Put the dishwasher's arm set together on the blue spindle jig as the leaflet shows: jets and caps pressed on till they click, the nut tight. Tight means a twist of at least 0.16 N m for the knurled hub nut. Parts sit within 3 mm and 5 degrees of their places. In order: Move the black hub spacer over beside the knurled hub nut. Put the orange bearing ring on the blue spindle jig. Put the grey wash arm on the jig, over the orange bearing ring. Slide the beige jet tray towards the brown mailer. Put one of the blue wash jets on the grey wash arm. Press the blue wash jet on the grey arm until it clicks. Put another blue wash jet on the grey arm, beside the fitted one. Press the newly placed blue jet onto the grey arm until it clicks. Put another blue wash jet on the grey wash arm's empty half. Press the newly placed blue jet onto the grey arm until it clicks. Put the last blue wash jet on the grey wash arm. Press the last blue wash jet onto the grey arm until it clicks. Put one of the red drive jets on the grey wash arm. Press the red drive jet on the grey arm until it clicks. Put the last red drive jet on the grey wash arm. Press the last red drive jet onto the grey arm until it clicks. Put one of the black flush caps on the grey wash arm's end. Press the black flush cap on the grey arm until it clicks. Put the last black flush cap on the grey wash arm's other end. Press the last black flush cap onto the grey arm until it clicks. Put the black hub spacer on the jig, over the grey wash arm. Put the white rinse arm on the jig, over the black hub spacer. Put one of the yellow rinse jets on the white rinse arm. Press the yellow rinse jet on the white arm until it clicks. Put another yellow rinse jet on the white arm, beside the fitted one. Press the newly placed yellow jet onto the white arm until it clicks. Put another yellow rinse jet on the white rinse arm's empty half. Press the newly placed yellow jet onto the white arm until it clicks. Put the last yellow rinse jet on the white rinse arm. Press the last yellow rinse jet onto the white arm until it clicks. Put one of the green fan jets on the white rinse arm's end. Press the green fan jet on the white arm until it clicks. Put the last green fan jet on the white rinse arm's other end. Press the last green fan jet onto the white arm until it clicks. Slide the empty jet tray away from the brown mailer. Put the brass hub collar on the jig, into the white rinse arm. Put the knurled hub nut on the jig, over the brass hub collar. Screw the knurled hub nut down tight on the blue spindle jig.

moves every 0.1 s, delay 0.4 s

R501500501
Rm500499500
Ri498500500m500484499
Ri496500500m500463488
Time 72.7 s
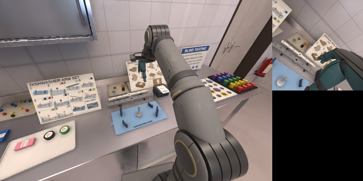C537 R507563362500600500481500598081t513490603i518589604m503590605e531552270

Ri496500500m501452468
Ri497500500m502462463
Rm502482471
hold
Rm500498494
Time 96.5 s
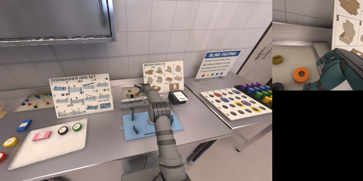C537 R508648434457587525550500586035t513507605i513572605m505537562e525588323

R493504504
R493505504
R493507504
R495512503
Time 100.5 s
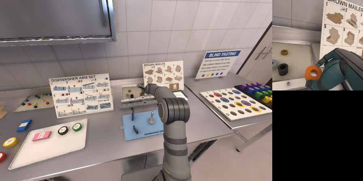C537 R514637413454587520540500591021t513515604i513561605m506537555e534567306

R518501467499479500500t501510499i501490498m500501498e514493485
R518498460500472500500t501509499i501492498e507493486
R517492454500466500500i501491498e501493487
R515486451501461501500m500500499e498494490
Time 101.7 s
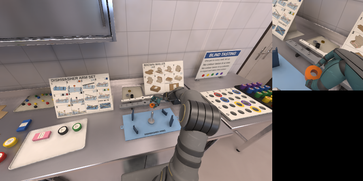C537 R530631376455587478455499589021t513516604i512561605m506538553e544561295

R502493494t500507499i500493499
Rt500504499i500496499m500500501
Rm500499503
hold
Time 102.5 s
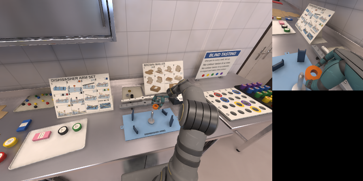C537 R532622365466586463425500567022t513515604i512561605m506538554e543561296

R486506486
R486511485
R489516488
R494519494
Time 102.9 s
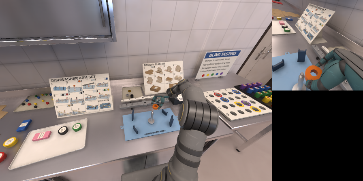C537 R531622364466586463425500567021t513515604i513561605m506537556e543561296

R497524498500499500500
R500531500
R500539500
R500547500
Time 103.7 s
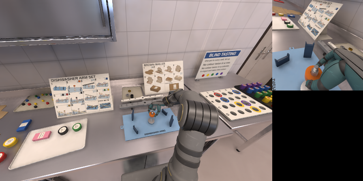C537 R526639359467586462425500566022t512515604i513561605m506538555e543561297

Rt500499500i500501500m500500501
Rt500499500i500502500
Rt500498500i500502500
Rt500497500i500503500
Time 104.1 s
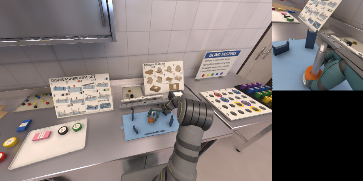C537 R526650359467586462425500566022t513515604i513561605m506538555e545564301

Rt500494500i500507500m500500502
Rt500496500m500499504
Rm500500504
R500498501m500499504
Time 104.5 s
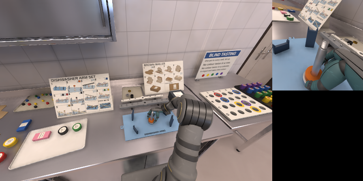C537 R526650359467586462425500566026t512513604i513564605m506538556e545565302

R500487501m500500503
R500473500
R500455500
R500443503m500500501
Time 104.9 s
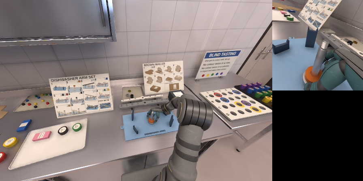C537 R526650359467587462425500566032t512509604i513570605m506537559e545565302

R501439511500504499500
R501442521501509499500t500498500i500503500
R502456536501515498500t500492500i500508500
R502472549501519498500t500491500i500508500
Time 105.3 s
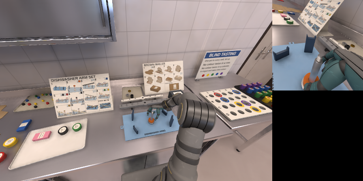C537 R526638360467587463425500566032t512509604i513570605m505537562e543561296

R502490557501521498500i500506500
R503503558502522498500
R502516555502523498500
R502527551503523498500
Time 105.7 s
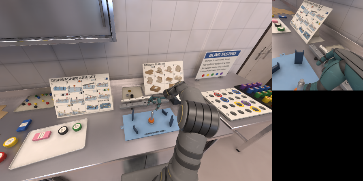C537 R527622370464588468435501576041t512503604i513576605m505537562e541560295

R502538547503523497500
R502545544503522497500
R502545536502518498500
R502539528502514498500
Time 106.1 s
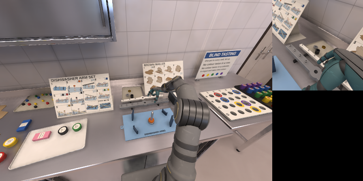C537 R527624387460589477453501589046t512499604i513579605m505537562e542564301

R502526517
R501514508501504499500
hold
hold
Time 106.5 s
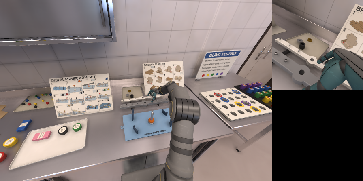C537 R528637401458590489475500597046t512499604i513579605m505537562e541570309

hold
hold
R491503497
R483506495500501500500
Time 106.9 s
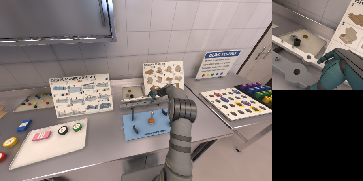C537 R528642404459591492480500598046t512499604i513579605m505537562e541572312

R475511493
R474515493
R480518495
R489519497t500504500i500498500
R496514499t500510500i500492500
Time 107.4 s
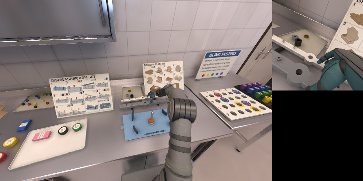C537 R525644403459591492481500598046t512499604i513579605m505537562e540571311

hold
Rt500508500i500493500m500500499
Rt500499500i500499500m499500500
Rt500504500i500495500
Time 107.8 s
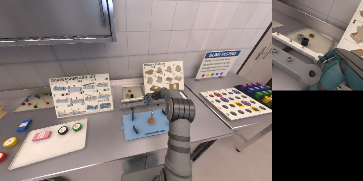C537 R519649402459591492481500598045t512500604i513578605m505537562e539571311

Rt501514499i501485499m500500498
Rt502525497i502475496
Rt502527495i502473494m501500497
Rt503529494i503472493m500500497
hold
R500497500t502527494i503474494m500500497
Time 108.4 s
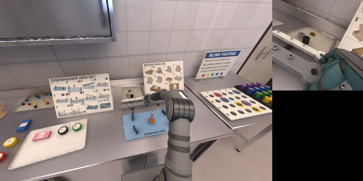C537 R519651402459591492481500598033t512508604i513570605m505537561e539572312

R500493500t501525495i502476495
R500483498t501522496i502479496m500500497
R501469494500499500500t501518497i502482497
R503456485500497500500t501516498i502485498m500500498
R505449475499493500500t501514499i501486499m500500498
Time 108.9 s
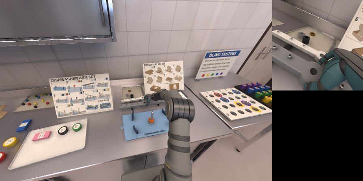C537 R519650402459591492481500598031t513509604i512569605m505537557e539572311

R507447467499489500500t501513499i501487499m500501498
R509448461499486500500t501514499
R510452457500485500500t501518498i502483498
R510459451499484501500t501522496i502479496
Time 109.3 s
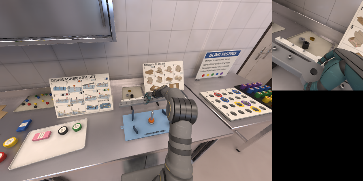C537 R519640399459591492479500598032t512509604i513569605m505537555e538568308

R511470446499484501500t502523496i503477496
R512484441499484500500t502524496
R511496443499486500500t502523496i502477496
R510504450499489500500t502522496i501478496
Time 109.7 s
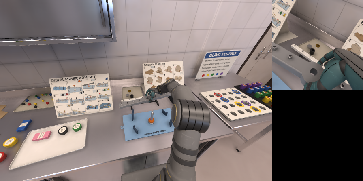C537 R522622383461591485463500593032t512509605i513569605m505538553e538559294

R507506465499493500500
R504505480499496500500t503520497i502480497
Ri502481497
Rt502518497i502482497
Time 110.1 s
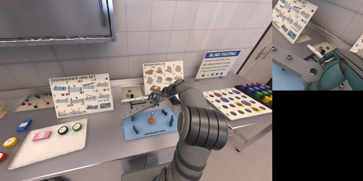C537 R525618366464591479450500586032t511509605i513569605m505538553e537555285

hold
Rt501517498i502483498
R501500501
R501506501500499501500t501518498
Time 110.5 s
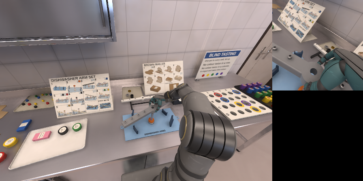C537 R527620359465591477446500584032t512509605i512569605m505538553e536554279

R502512501i502482497
R502518501t502520497i502481497
R501520501t502521497i502480497
R501523501
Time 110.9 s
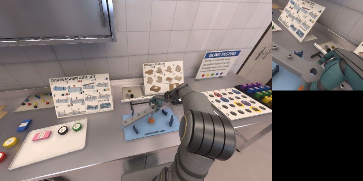C537 R527620359465591476445501584032t512509604i513569605m505538553e536554280

R500527500
R500533500
R500538500
R500535501
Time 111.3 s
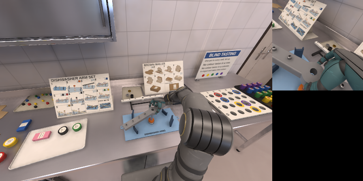C537 R527626359464590476445500583032t512509604i513569605m505538553e537555282

R500528500
R500520500
R500515500
R500510500
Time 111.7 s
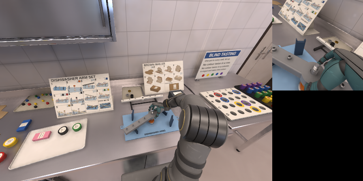C537 R527639359464590476445500583032t512509604i513569605m505538553e539557288

hold
hold
hold
hold
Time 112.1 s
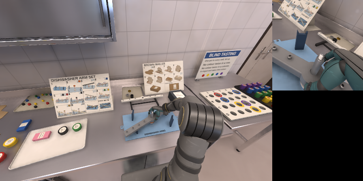C537 R527645359464590476445500583032t512509605i513569605m505538553e540558290

Rt501510499i501490499
Rt501500500i500499500
Rt500499500i500501500
Rt500499500i500502500
R500500500t500499500i500502500
Rt500498500i500503500
Rt500492500i500508500m500499503
Rt500493500i500507500m500500505
Rt500495500m500500505
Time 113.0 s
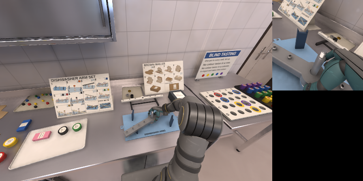C537 R527646359464590476445500583036t512506604i513572605m505538553e541558291

Ri500501500m500500505
Rm500500504
R500500501500499500500m500499504
hold
hold
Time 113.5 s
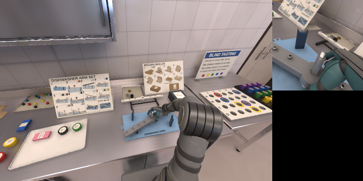C537 R527646359464590476445500583046t512500605i512579605m505537557e541558291

R500494500
R500483500
R500468500
R500455501
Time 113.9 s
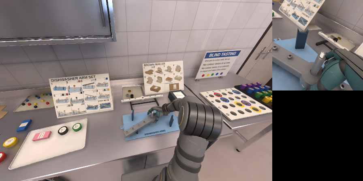C537 R527646359464590476444500583046t512499605i512579605m505536562e541558291

R499447505500501500500
R498445512
R496454525t500505500i500495500
R493471540t500511500i500489500
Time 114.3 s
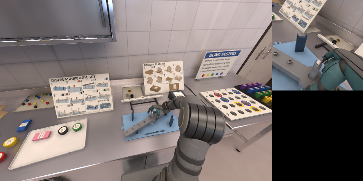C537 R527639359464590476444500583046t512499605i512579605m505536562e540557289

R490488547t500511500i500489500
R491498544t500510500i500489500
R493502532t500509500i500489500
R496502518t500508500i500488500
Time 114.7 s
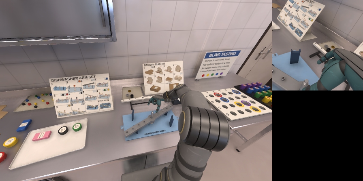C537 R526622365465590476445500583043t512501605i513576606m505536562e538555284

R498501508t500509500i500489500
Rt501510500i500494500
Rt501501499i501496499
Rt501510497i502487496m500500499
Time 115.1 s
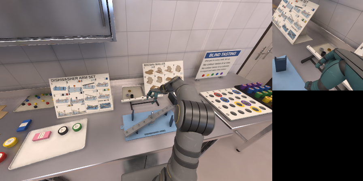C537 R523621378464590476444501583021t512515605i513560606m505536562e540560296

Rt500503500i500498500m500500501
B500503500
Rt500501502m500500501 B500507500
Rt501505499i501495499m500500499 B500512500
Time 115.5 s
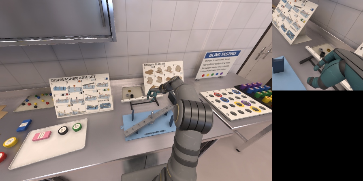C537 R523621379464590476445500583011t513521604i513553605m505536562e540561296

Rt500501500i500501500m500500499 B500518500
B500523500
R499500500m500500501 B500528500
B500533499
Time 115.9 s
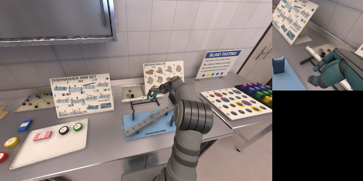C537 R523621379464590476445500583006t513525605i513552605m505536563e540561296

B499537499
B499542500
B499546500
B500550499
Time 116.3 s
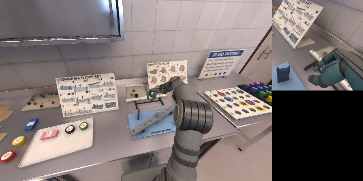C537 R523621379464590476445500583006t513526604i513552605m505536562e541561296

B500554499
B500558500
B499561500
B499564499
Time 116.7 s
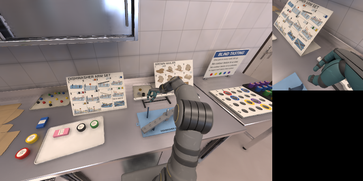C537 R523621379464590476445500583006t513526605i513552605m505536563e542560297

B499567499
B499569499
B499570499
B499572500
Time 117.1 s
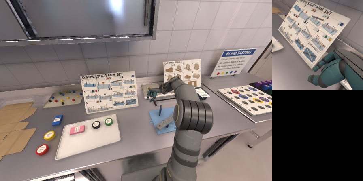C537 R523621379464590476445500583006t513526605i513552605m505536563e539561296

B500574500
B500575499
B499575499
B499575499
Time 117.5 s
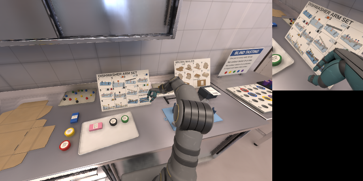C537 R523621379464590476445500583006t513526605i513552605m505536563e539561296

B499575499
B499574499
B500573499
B500572500
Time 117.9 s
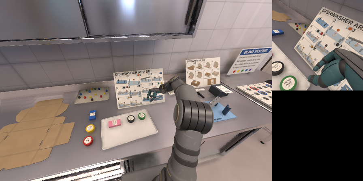C537 R523621379464590476445500583006t513526605i513552605m505536563e544560297

B499570500
B499568499
B499566499
B499563499
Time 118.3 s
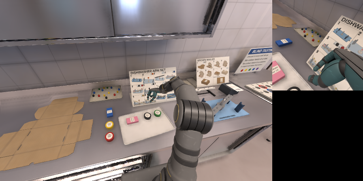C537 R523621379464590476445500583006t513526605i513552605m505536563e543560297

B499560499
B500557500
B500553500
B500549499
